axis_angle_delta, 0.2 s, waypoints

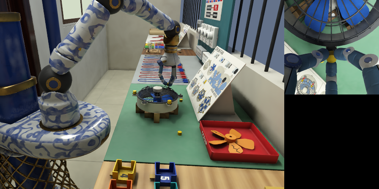R 382 390 923, 0 1 -100, -71 71 1, 10, tips 0 -13 146, 11 6 146, -12 6 146. Base. Camera 612 -569 1256, -33 87 -38, 93 36 1

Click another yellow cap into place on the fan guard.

position: 0.0 0.0 -0.6; gripper: 0.0; thumb: 0.0 1.0 -0.5; index: -1.4 -0.7 -0.8; middle: 1.3 -0.7 -0.8
base: 0.0 0.0 0.0
